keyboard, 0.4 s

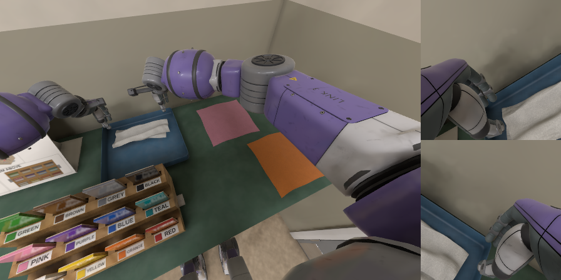R -208 410 470, -1 100 2, -40 -2 91, 31, tips 15 24 124, 21 70 125, 4 70 125, -13 70 122. L -413 421 384, -1 100 1, 42 1 -91, 32, tips 15 -24 125, 21 -70 126, 4 -70 125, -13 -71 122. Base. Head -15 55. Camera 541, 0 82 57, 100 0 0

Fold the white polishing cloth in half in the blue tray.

R> a11 f23 s1 z2 thumb 0 -1 0 index 0 1 0 middle 0 1 0 L> a3 f20 w8 x12 thumb 0 -6 0 index 0 7 0 middle 0 5 0 ring 0 6 0
